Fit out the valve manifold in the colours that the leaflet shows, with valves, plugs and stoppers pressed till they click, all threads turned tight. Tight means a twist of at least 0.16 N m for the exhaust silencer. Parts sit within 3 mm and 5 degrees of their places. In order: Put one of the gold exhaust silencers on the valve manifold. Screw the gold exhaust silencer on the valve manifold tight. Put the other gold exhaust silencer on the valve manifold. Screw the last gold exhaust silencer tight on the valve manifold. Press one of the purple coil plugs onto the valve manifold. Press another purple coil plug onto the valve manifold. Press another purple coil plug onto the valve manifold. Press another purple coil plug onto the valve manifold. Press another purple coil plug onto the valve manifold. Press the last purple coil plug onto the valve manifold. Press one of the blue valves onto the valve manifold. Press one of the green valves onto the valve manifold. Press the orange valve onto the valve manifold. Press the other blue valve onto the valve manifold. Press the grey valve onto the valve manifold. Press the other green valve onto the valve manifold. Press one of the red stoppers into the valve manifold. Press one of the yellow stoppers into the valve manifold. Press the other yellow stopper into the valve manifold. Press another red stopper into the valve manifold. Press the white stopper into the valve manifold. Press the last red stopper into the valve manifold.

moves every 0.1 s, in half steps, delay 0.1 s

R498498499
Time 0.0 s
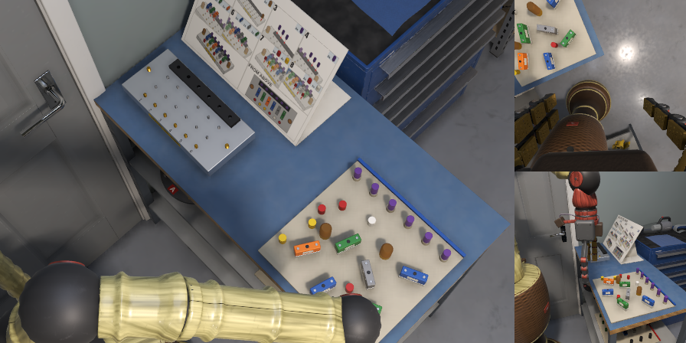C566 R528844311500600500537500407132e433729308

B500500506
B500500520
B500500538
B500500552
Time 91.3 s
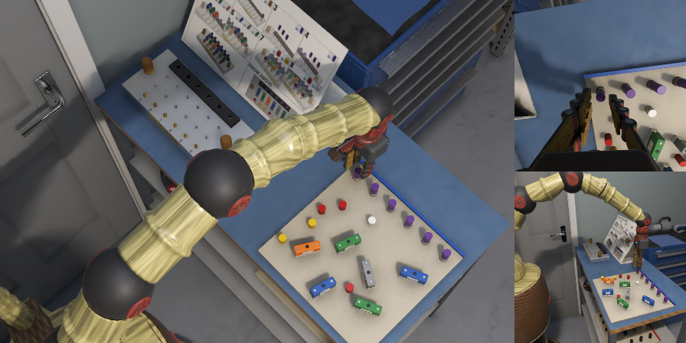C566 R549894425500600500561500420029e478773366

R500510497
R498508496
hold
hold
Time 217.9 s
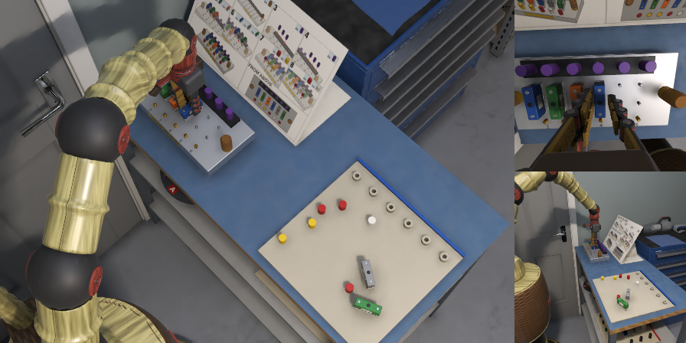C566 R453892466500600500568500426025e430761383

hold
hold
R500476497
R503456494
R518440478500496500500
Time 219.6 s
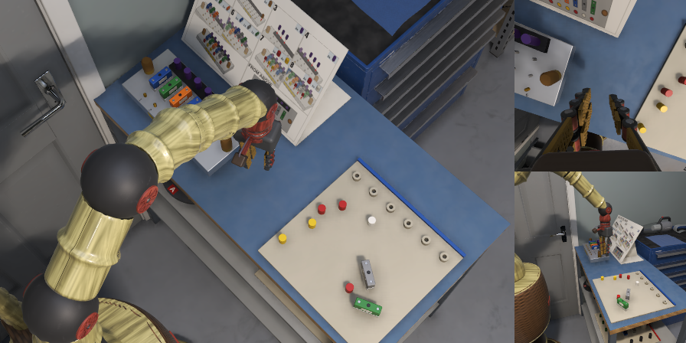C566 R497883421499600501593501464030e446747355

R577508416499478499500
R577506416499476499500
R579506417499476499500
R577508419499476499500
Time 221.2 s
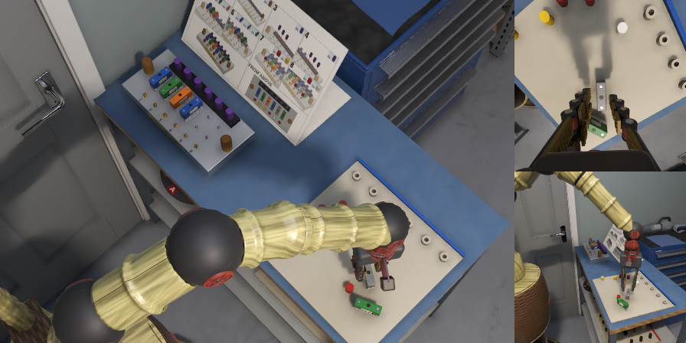C566 R551892365500600501598500519030e475756334

hold
hold
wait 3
R499498501
hold
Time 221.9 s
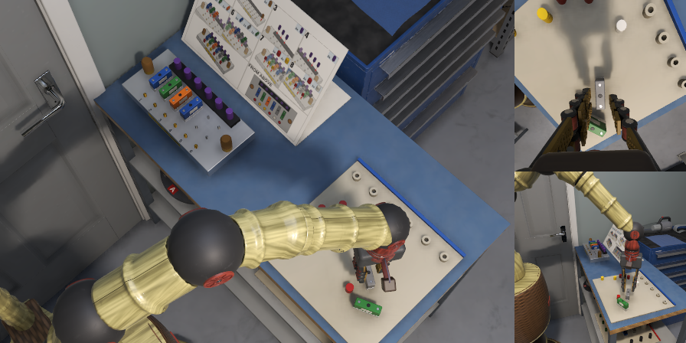C566 R551892364500600500598500519030e475756334

hold
R497496500
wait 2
R497514500500498500500
R499530499
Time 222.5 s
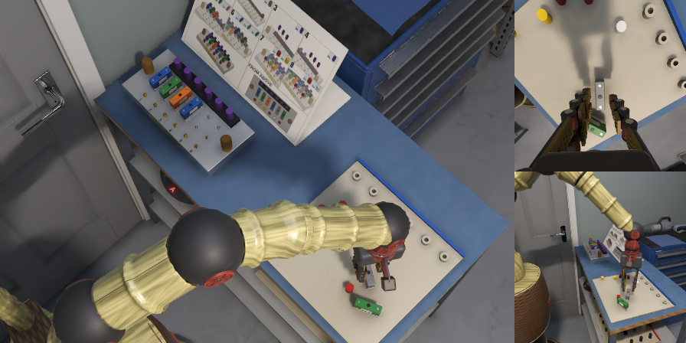C566 R551892365500600500598500519030e475756335

R499530499
R500516500
R497510500
R496508499
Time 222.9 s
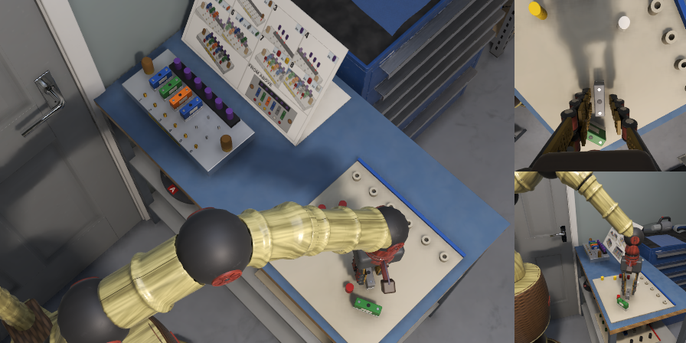C566 R551898365500600500598500520030e477759335

R499504499
R499500499
hold
R497496500500500500470
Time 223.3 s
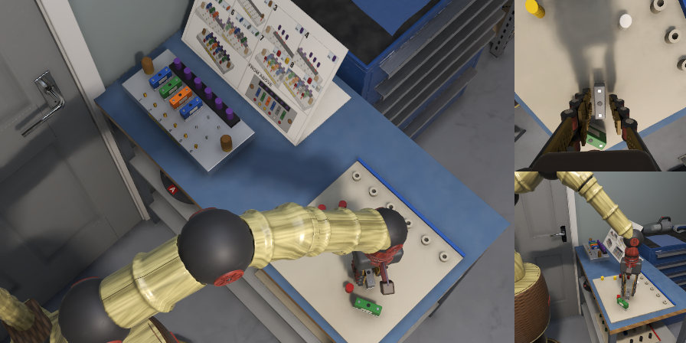C566 R551899365500600500598500520030e478759336

hold
hold
hold
hold
hold
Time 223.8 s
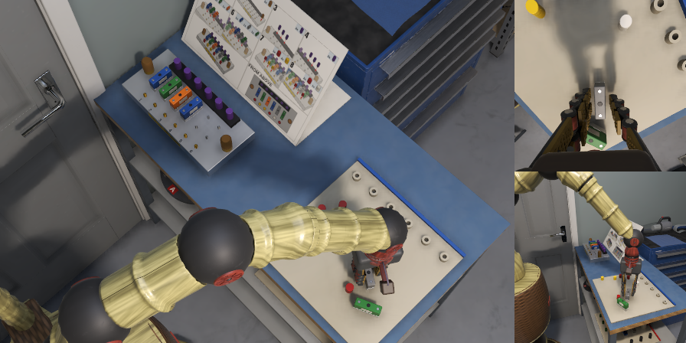C566 R551899365500600500598500520027e478759336

hold
hold
hold
hold
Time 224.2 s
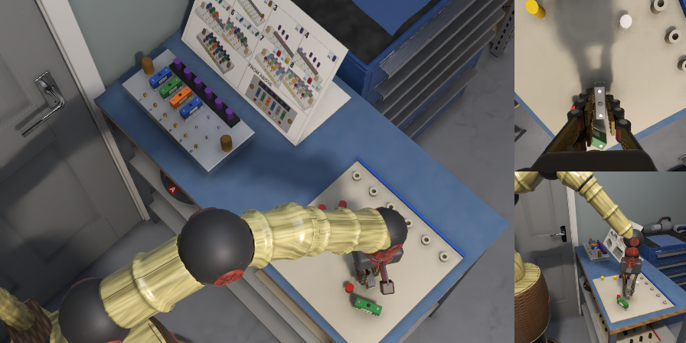C566 R551899365500600500598500520017e478759336

hold
hold
R499478499
R496456502
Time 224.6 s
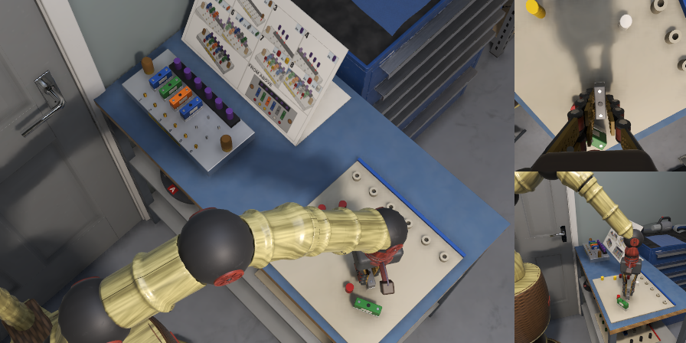C566 R551898365500600500598500520017e477759335

R485432510500502500500
R470424526500506500500
R449436551500514500500
R431458570500522500500
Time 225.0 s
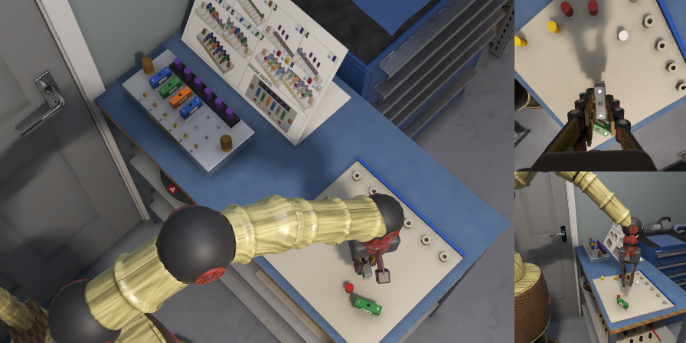C566 R545885370500600500599500514017e468751335

R421476580499526501500
R419482580500526503500
R419486580501526501500
R419484580503526500500
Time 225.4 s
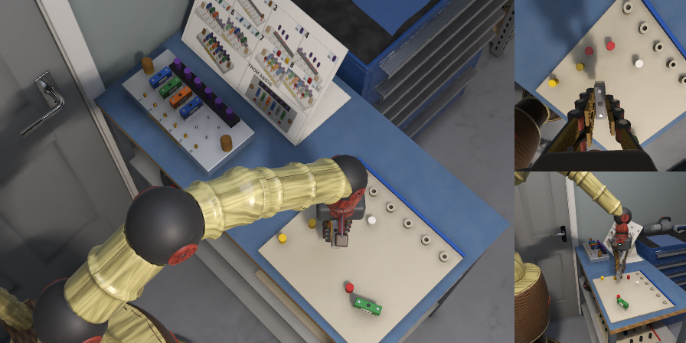C566 R529881388501600499600499495017e458747341

R419486580501526501500
R420486578501526501500
R420488578501526501500
R420486578503526503500
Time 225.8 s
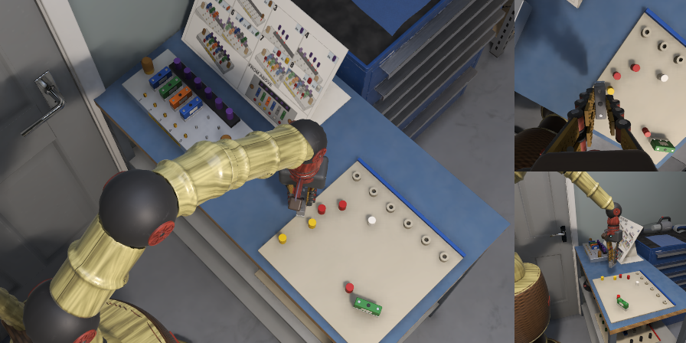C566 R512879405501600499597499476017e450745347

R419486580503526503500
R420488581501526501500
R421490580501526501500
R421490580501526501500
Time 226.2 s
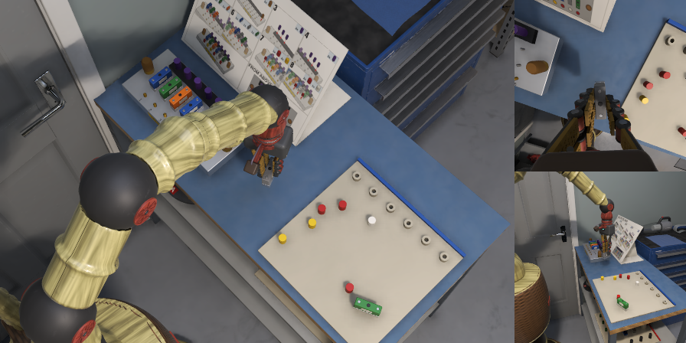C566 R495877422501600499591499458017e443745354

R420488578501526501500
R420488578501526501500
R421488580503526503500
R420492578503526503500
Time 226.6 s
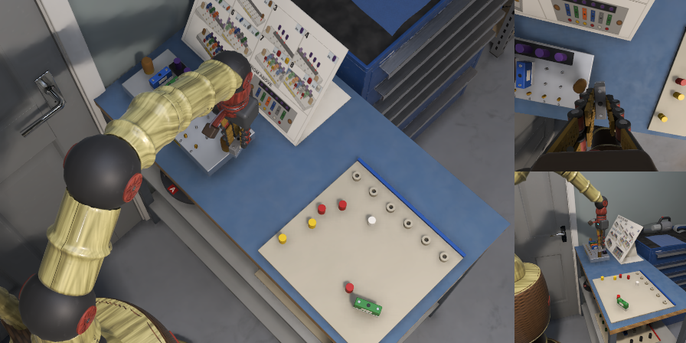C566 R478875440501600499581499441017e437747362

R420496578503526500500
R423504576501524501500
R435522565501520501500
R452542548501516501500
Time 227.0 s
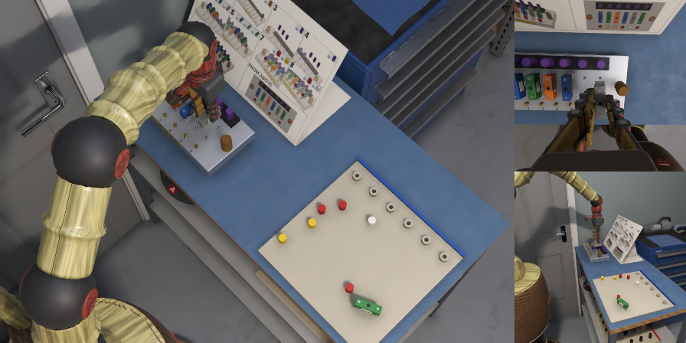C566 R462877456501600499570499428017e432751371

R474552525
R492548506
R500532497
R501516496503500500500
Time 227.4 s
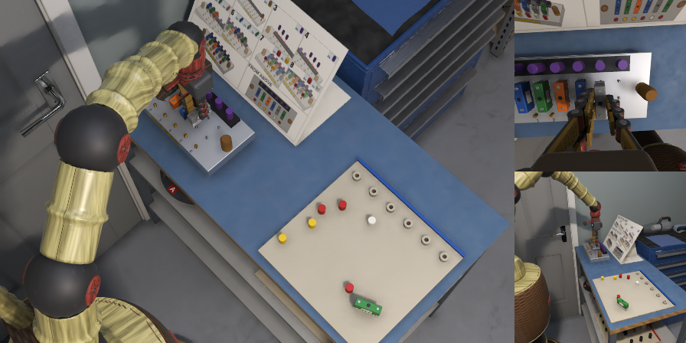C566 R458887459500600499567499426017e432756376

R500504497
hold
hold
hold
hold
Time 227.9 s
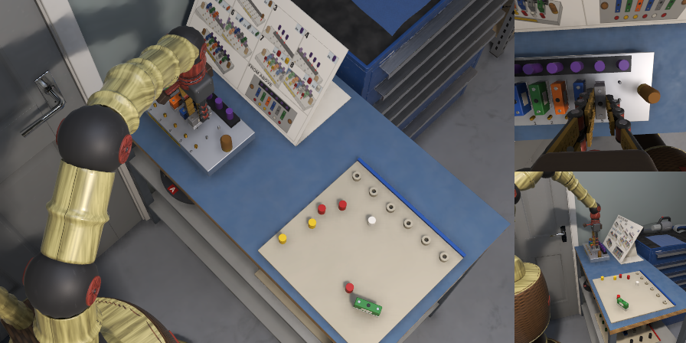C566 R458888459500600500567500426017e432757377

hold
R501494493
Re506500514
hold
hold
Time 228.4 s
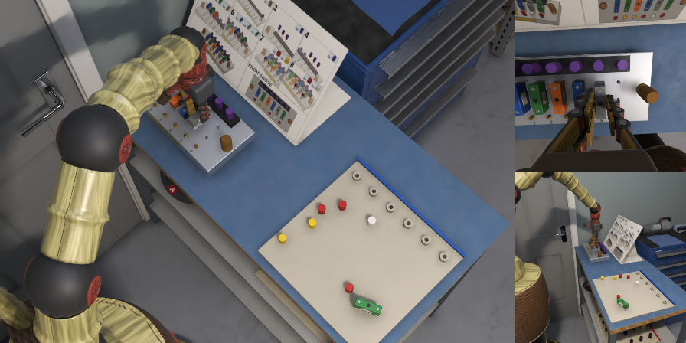C566 R459888459500600500567500426017e432756377

hold
R501500499
R501506499
R503508500
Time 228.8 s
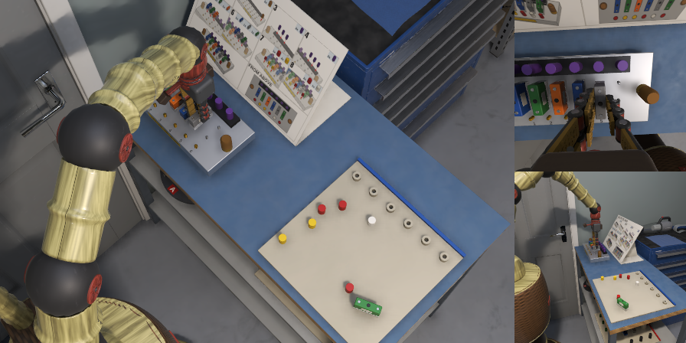C566 R459889459500600500567500426017e432757378

R503508500
R501508499
R498512496
R498514496
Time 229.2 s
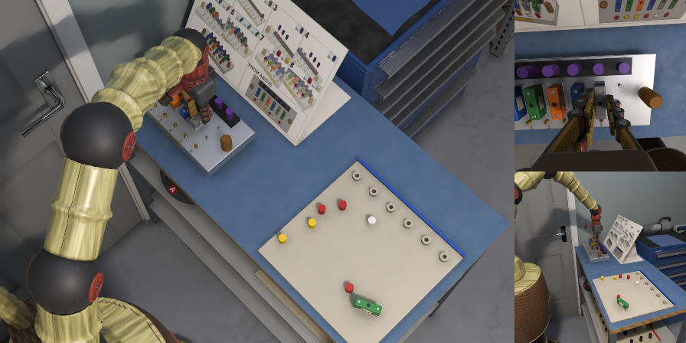C566 R459892459500600500567500426017e433758379

R500516497
R500522497
R500528497
hold
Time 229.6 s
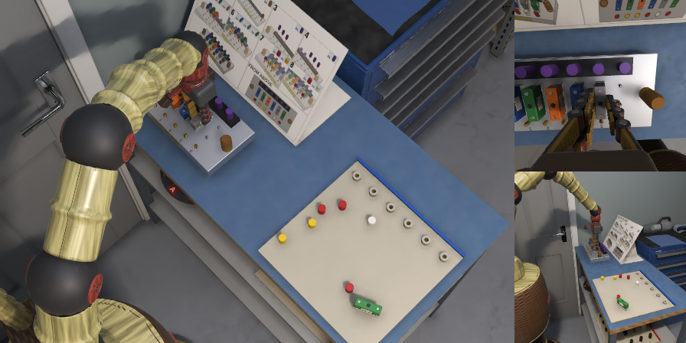C566 R459893459500600500567500426017e433759380

hold
R500516497
R500506497
R500498497
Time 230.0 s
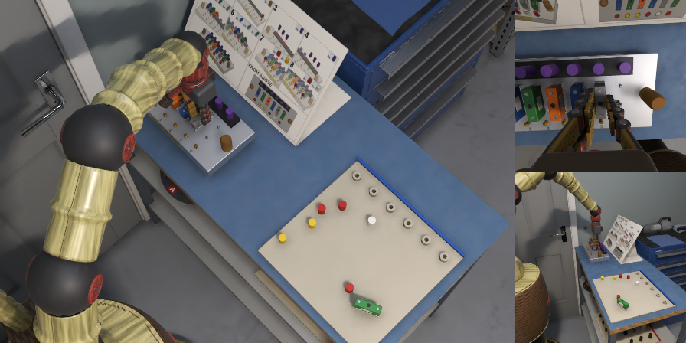C566 R459893459500600500567500426017e433759380

R500492497
R500490497
hold
hold
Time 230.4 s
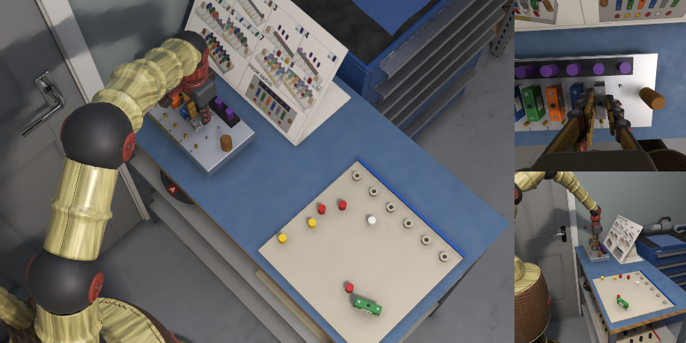C566 R459893459500600500567500426017e433758379

R500490497500500500510
R500490497500500500508
hold
hold
hold
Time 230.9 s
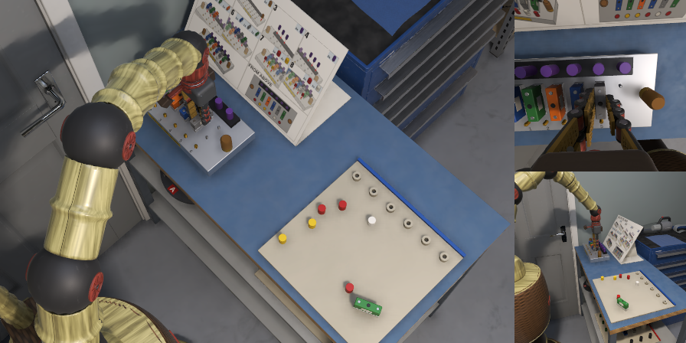C566 R459892460500600500567500426020e433758379

hold
hold
hold
hold
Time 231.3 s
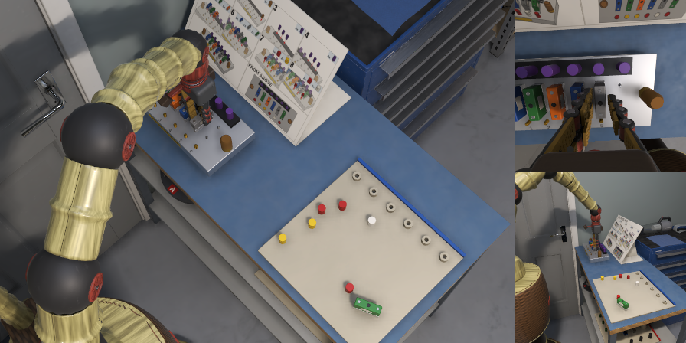C566 R459892460500600500567500426025e433758379

R498478496
R503456491
R516440477500506500500
R533442454500512500505
